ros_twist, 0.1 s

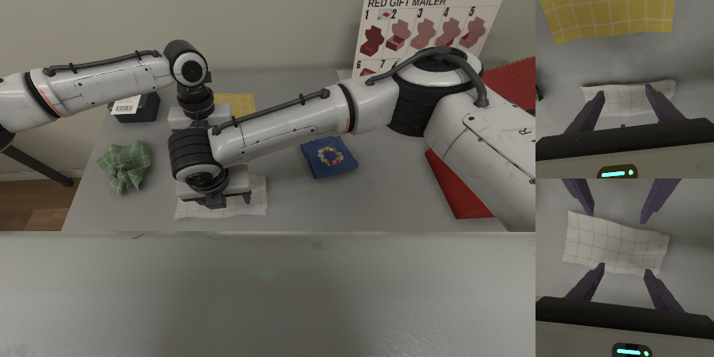R 335 98 71, 16 0 -99, 12 -99 2, 83. L 442 140 74, -17 -1 -98, 13 -99 -1, 85. Base. Head 0 62. Camera 134 0 566, 47 0 -88, 0 -100 0

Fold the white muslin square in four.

right_twist: {linear: {x: 0.000, y: 0.068, z: -0.039}, angular: {x: 0.01, y: -0.03, z: -0.11}}
right_gripper: {position: 0.088}
left_twist: {linear: {x: -0.026, y: -0.011, z: -0.048}, angular: {x: -0.04, y: 0.07, z: -0.13}}
left_gripper: {position: 0.085}
cmd_vel: {linear: {x: 0.000, y: 0.000}, angular: {z: 0.00}}
head: {pan: 0.00, tilt: 0.00}
